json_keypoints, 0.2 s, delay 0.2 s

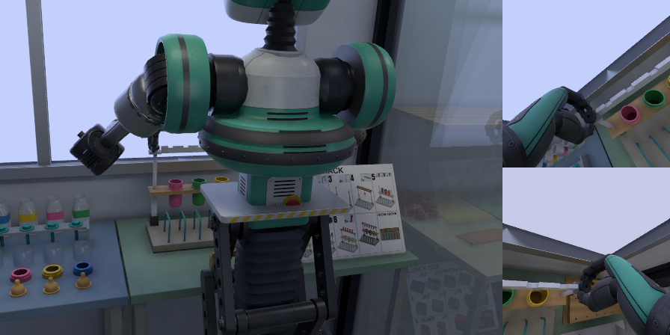R 570 -126 292, 0 0 -100, 89 -45 0, 20, tips 15 30 124, 24 64 125, 7 66 125, -9 40 61, -21 40 55. L 569 174 290, -1 0 -100, -100 5 1, 18, tips 14 -31 123, 24 -66 126, 6 -61 123, -9 -40 62, -21 -39 56. Base. Camera -944 391 724, 89 -33 -31, -32 -94 6
{"right": {"points": [570.5, -125.9, 412.5, 552.1, -117.1, 292.5, 588.2, -135.1, 292.4], "thumb": [14.6, 29.6, 124.0], "index": [24.0, 63.5, 125.2], "middle": [6.6, 66.3, 125.3], "ring": [-9.4, 40.4, 60.6], "little": [-20.7, 39.8, 54.5]}, "left": {"points": [570.5, 174.2, 409.8, 550.6, 175.4, 290.0, 588.3, 173.6, 289.6], "thumb": [14.0, -31.1, 123.4], "index": [24.4, -66.2, 125.6], "middle": [6.3, -61.4, 123.1], "ring": [-9.4, -40.0, 62.3], "little": [-21.2, -39.5, 56.0]}, "base": [0.0, 0.0, 0.000]}

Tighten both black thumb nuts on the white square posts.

{"right": {"points": [569.5, -124.2, 414.0, 561.2, -115.2, 293.9, 577.7, -135.8, 294.2], "thumb": [15.7, 32.1, 124.0], "index": [23.7, 62.8, 125.0], "middle": [5.9, 63.2, 125.3], "ring": [-9.6, 41.4, 58.0], "little": [-20.8, 40.8, 52.1]}, "left": {"points": [570.3, 174.2, 411.5, 558.8, 179.2, 291.6, 580.2, 168.2, 291.5], "thumb": [16.1, -35.0, 122.9], "index": [22.7, -60.0, 124.7], "middle": [6.3, -62.2, 123.6], "ring": [-9.4, -40.1, 58.5], "little": [-20.8, -40.0, 53.2]}}
